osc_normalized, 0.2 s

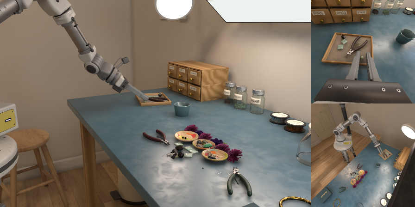R 350 587 29, 70 39 -60, 49 -87 0, 18. Camera 746 -500 329, -29 92 -27, 95 30 -1

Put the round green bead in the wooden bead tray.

[-0.044, -0.022, 0.155, 0.000, 0.000, 0.000, 0.46]
